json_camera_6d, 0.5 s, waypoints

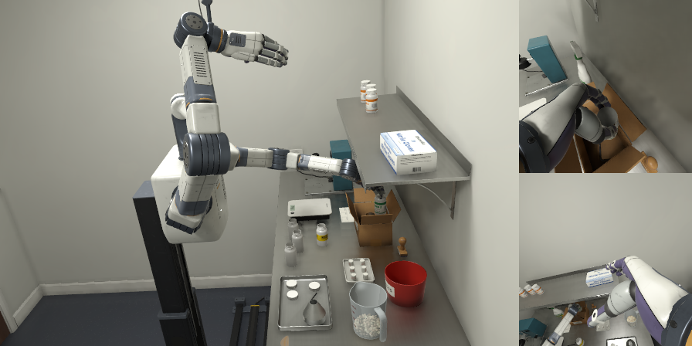R 15 -318 1169, 47 23 85, 88 -2 -48, 96, tips 15 -12 123, 21 106 124, 4 106 125, -13 107 122, -28 104 102. L 520 86 1847, 60 78 18, -28 42 -86, 36, tips 15 -19 124, 23 -70 125, 6 -71 125, -10 -43 56, -22 -41 51. Camera 2007, -11 -91 -40
{"right": {"position": [0.015, -0.318, 1.169], "rotation": [0.090, -0.974, 0.210, 0.877, -0.022, -0.481], "gripper": 0.096, "thumb": [0.015, -0.012, 0.123], "index": [0.021, 0.106, 0.124], "middle": [0.004, 0.106, 0.125], "ring": [-0.013, 0.107, 0.122], "little": [-0.028, 0.104, 0.102]}, "left": {"position": [0.520, 0.086, 1.847], "rotation": [0.750, -0.467, -0.469, -0.280, 0.418, -0.864], "gripper": 0.036, "thumb": [0.015, -0.019, 0.124], "index": [0.023, -0.070, 0.125], "middle": [0.006, -0.071, 0.125], "ring": [-0.010, -0.043, 0.056], "little": [-0.022, -0.041, 0.051]}}

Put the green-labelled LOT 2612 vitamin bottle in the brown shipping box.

{"right": {"position": [0.015, -0.318, 1.169], "rotation": [0.090, -0.974, 0.210, 0.877, -0.023, -0.480], "gripper": 0.096, "thumb": [0.015, -0.012, 0.123], "index": [0.021, 0.106, 0.124], "middle": [0.004, 0.106, 0.125], "ring": [-0.013, 0.107, 0.122], "little": [-0.028, 0.104, 0.102]}, "left": {"position": [0.529, 0.151, 1.876], "rotation": [0.750, -0.467, -0.469, -0.280, 0.418, -0.864], "gripper": 0.021, "thumb": [0.016, -0.037, 0.121], "index": [0.022, -0.062, 0.123], "middle": [0.006, -0.062, 0.122], "ring": [-0.011, -0.042, 0.056], "little": [-0.021, -0.041, 0.051]}}
